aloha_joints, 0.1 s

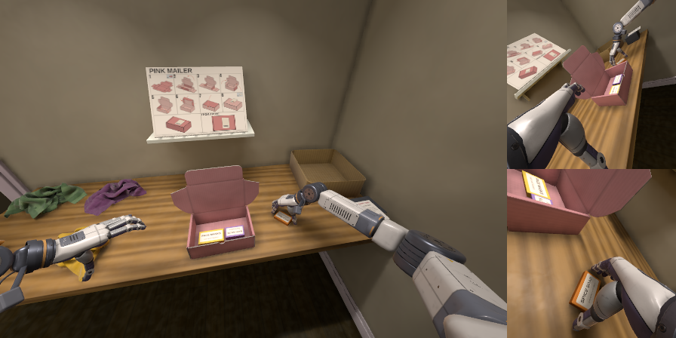R joints 51 43 -59 74 76 -50 -22, 643 -248 841, 0 0 -100, 75 66 0, 96, tips 15 -12 123, 21 104 125, 4 105 125, -13 106 122, -28 100 105. L joints 3 43 17 113 86 -77 -39, 476 316 993, 22 -26 -94, -60 73 -34, 96, tips 15 36 106, 21 -129 107, 4 -130 108, -12 -131 104, -31 -125 83. Torso joints 729. Base. Camera 138 -16 1461, 82 -14 -55, -17 -98 0
[0.048, 0.759, 0.294, 1.978, 1.503, -1.337, -0.680, 1.00, 0.015, 0.036, 0.106, 0.021, -0.129, 0.107, 0.004, -0.130, 0.108, -0.012, -0.131, 0.104, -0.031, -0.125, 0.083, 0.890, 0.752, -1.025, 1.297, 1.325, -0.869, -0.388, 1.00, 0.015, -0.012, 0.123, 0.021, 0.104, 0.125, 0.004, 0.105, 0.125, -0.013, 0.106, 0.122, -0.028, 0.100, 0.105, 0.729, 0.000, 0.000, 0.000]

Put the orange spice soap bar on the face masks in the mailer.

[0.047, 0.759, 0.294, 1.978, 1.503, -1.337, -0.680, 1.00, 0.015, 0.036, 0.106, 0.022, -0.130, 0.107, 0.004, -0.130, 0.108, -0.012, -0.131, 0.104, -0.030, -0.125, 0.083, 0.881, 0.747, -1.025, 1.287, 1.324, -0.859, -0.397, 1.00, 0.015, -0.011, 0.124, 0.021, 0.105, 0.125, 0.004, 0.106, 0.125, -0.013, 0.106, 0.122, -0.029, 0.103, 0.102, 0.729, 0.000, 0.000, 0.000]
